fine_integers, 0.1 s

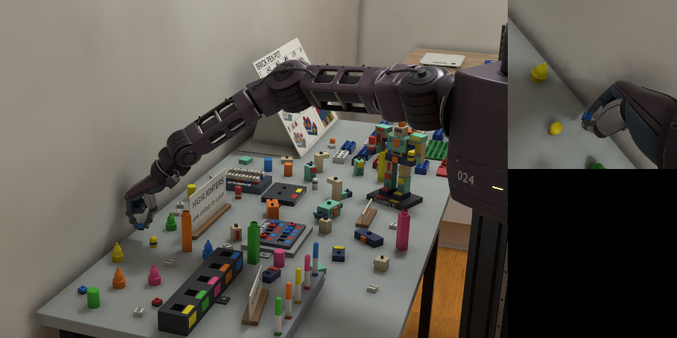R 371 -674 817, 0 -1 -100, 67 -74 1, 2, tips 12 28 104, 13 50 105, 5 37 57, -8 34 51, -17 33 46. Base. Camera 1171 676 1519, -60 -72 -35, -77 64 1
37128,-67370,81735,29222,11344,-43,243,1233,2831,10368,1319,4993,10485,495,3675,5674,-806,3358,5112,-1744,3315,4630,0,0,0

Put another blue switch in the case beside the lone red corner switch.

34206,-67964,85249,29379,10966,-38,0,1334,4098,9911,1509,3760,9992,492,3669,5523,-807,3358,4912,-1744,3315,4430,10,-7,2
